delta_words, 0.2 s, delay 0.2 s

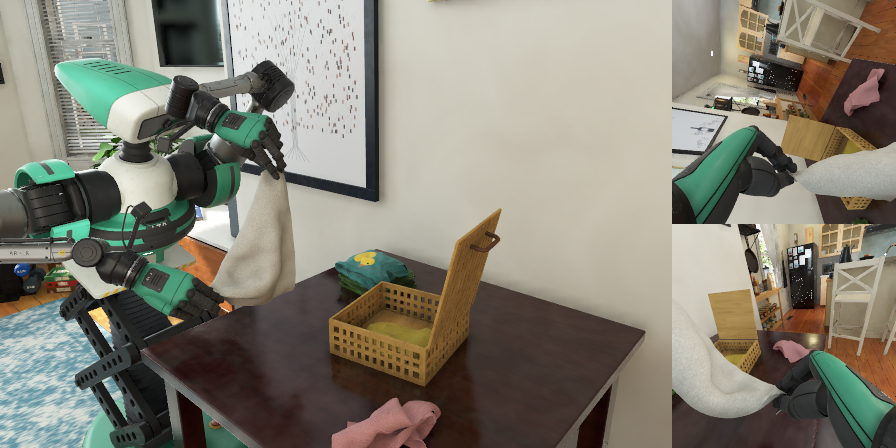R -234 431 858, 52 71 48, 75 -10 -66, 0, tips 15 38 126, 24 50 126, 5 50 127, -10 43 56, -22 42 51. L -120 217 984, 56 77 30, -67 21 72, 0, tips 13 -39 125, 25 -48 125, 7 -47 125, -10 -43 56, -22 -42 51. Camera 1352, -1 32 95, 100 3 0

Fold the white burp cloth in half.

R left 5 up 3 near 5 open 44t499478498i501527500m501525498r500498507l501498508 L right 0t503479492i496508497m498508496r500500500l500500500
